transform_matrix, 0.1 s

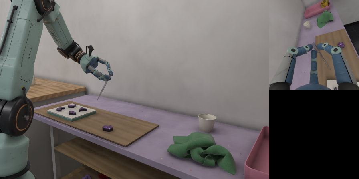R 395 36 210, 30 -83 -47, -66 18 -73, 13, tips 0 -14 146, 16 9 147, -10 4 146. Camera -215 -677 357, 72 65 -22, 67 -74 1
matrix: -0.694 -0.656 0.296 0.395 -0.525 0.180 -0.832 0.036 0.493 -0.733 -0.469 0.210; gripper: 0.013; thumb: 0.000 -0.014 0.146; index: 0.016 0.009 0.147; middle: -0.010 0.004 0.146

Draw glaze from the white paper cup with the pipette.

matrix: -0.697 -0.661 0.276 0.372 -0.510 0.188 -0.839 0.082 0.503 -0.726 -0.468 0.203; gripper: 0.011; index: 0.013 0.008 0.146; middle: -0.009 0.005 0.146
